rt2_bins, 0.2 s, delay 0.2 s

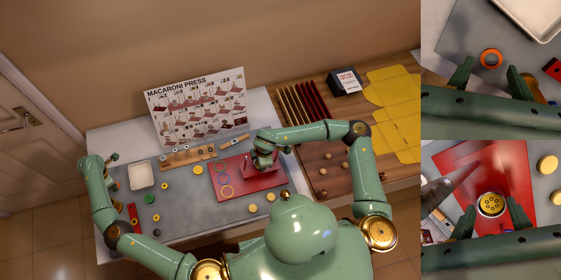R 463 -56 116, 0 -1 -100, -99 11 0, 52. L 565 561 55, 0 0 -100, -92 -40 0, 57. Base. Camera 75 193 1240, 43 -7 -90, -26 -96 -5

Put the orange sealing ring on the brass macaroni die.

0 127 115 150 128 128 128 134 127 128 117 128 128 128 123 128 128 128
